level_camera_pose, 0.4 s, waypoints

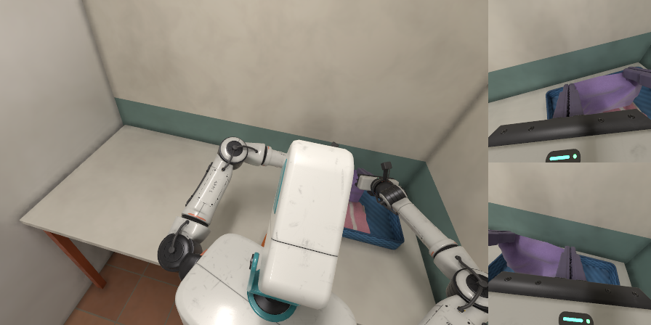R 536 693 708, 10 46 88, 99 0 -11, 2. L 379 692 749, 34 57 75, 91 0 -41, 2. Base. Camera 887, 5 69 72, 100 -7 0
R634673427510546588599500489002 L595673437534557575591500459002 B500500500

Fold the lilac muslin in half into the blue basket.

R633680422510552585599500488002 L594680433530564571592500461000
